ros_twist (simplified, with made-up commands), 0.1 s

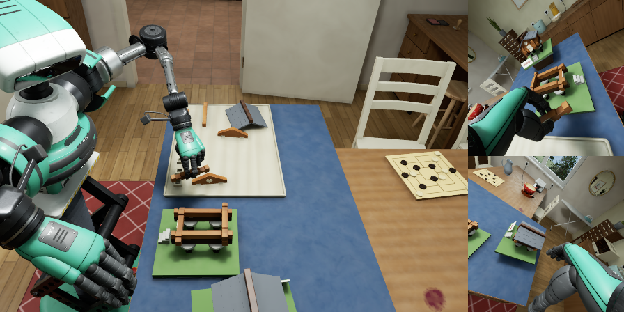R 378 -461 400, 0 0 -100, 100 0 0, 96, tips 15 -12 123, 21 106 124, 4 106 125, -13 107 122, -28 104 102. L 389 74 136, 5 -8 -100, -55 83 -9, 12, tips 15 -34 124, 23 -60 125, 6 -61 125, -10 -43 56, -22 -42 51. Base. Camera 621 -741 915, -8 76 -64, 99 13 3

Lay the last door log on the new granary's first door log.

right_twist: {linear: {x: 0.000, y: 0.000, z: 0.000}, angular: {x: 0.00, y: 0.00, z: 0.00}}
right_gripper: {position: 0.096}
right_thumb: {thumb_x: 0.000, thumb_y: 0.000, thumb_z: 0.000}
right_index: {index_x: 0.000, index_y: 0.000, index_z: 0.000}
right_middle: {middle_x: 0.000, middle_y: 0.000, middle_z: 0.000}
right_ring: {ring_x: 0.000, ring_y: 0.000, ring_z: 0.000}
right_little: {little_x: 0.000, little_y: 0.000, little_z: 0.000}
left_twist: {linear: {x: 0.026, y: -0.162, z: 0.010}, angular: {x: -0.05, y: -0.04, z: 1.13}}
left_gripper: {position: 0.000}
left_thumb: {thumb_x: 0.000, thumb_y: 0.000, thumb_z: 0.000}
left_index: {index_x: 0.000, index_y: 0.000, index_z: 0.000}
left_middle: {middle_x: 0.000, middle_y: 0.000, middle_z: 0.000}
left_ring: {ring_x: 0.000, ring_y: 0.000, ring_z: 0.000}
left_little: {little_x: 0.000, little_y: 0.000, little_z: 0.000}
cmd_vel: {linear: {x: 0.000, y: 0.000}, angular: {z: 0.00}}
